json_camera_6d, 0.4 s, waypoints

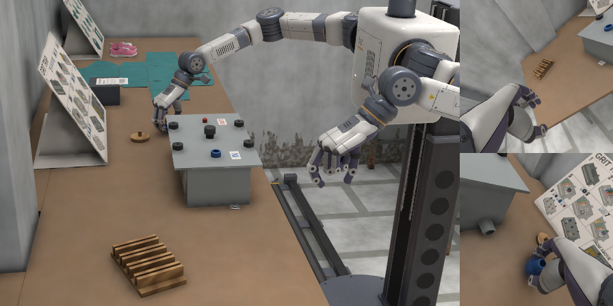R -200 -84 1990, -2 91 40, -78 24 -58, 28, tips 15 25 124, 24 68 125, 6 67 125, -10 40 58, -21 40 53. L 208 51 1224, -3 92 40, 98 -4 17, 42, tips 15 -18 124, 24 -76 126, 7 -75 126, -10 -40 66, -22 -40 59. Base. Camera 752, 3 -92 -40
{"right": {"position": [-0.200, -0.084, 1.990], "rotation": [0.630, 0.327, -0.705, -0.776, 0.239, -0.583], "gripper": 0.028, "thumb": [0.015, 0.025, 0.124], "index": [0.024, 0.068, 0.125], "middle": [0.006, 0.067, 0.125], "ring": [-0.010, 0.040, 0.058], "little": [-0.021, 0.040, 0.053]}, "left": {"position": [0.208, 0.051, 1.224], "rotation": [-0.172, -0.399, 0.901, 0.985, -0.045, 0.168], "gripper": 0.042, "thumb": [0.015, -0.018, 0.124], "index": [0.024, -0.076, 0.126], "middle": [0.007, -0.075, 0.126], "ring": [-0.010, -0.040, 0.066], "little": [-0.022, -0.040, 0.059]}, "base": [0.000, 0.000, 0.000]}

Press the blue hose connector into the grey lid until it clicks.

{"right": {"position": [-0.190, -0.140, 1.945], "rotation": [0.629, 0.327, -0.705, -0.777, 0.239, -0.583], "gripper": 0.012, "thumb": [0.016, 0.046, 0.118], "index": [0.022, 0.056, 0.122], "middle": [0.006, 0.056, 0.121], "ring": [-0.011, 0.042, 0.057], "little": [-0.021, 0.041, 0.052]}, "left": {"position": [0.208, 0.051, 1.224], "rotation": [-0.172, -0.399, 0.901, 0.985, -0.044, 0.168], "gripper": 0.042, "thumb": [0.015, -0.018, 0.124], "index": [0.024, -0.076, 0.126], "middle": [0.007, -0.076, 0.126], "ring": [-0.010, -0.040, 0.065], "little": [-0.021, -0.040, 0.059]}, "base": [0.000, 0.000, 0.000]}
